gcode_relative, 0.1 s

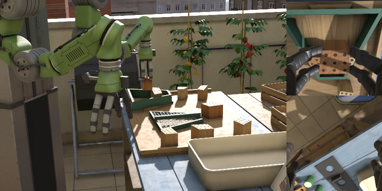R 396 -230 230, 0 0 -100, 0 100 0, 126, tips 18 -74 147, 18 74 147, -18 74 147, -18 -74 147. L 113 619 149, 0 0 -100, -50 86 0, 40, tips 18 30 146, 18 -26 146, -18 -32 146, -18 33 146. Base. Camera 950 -1197 613, -41 87 -27, 91 42 -3

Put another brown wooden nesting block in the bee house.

T2 G91 G1 X0.2 Y-0.5 Z-2.6 A0.2 B-0.3 C0.0 S25.0
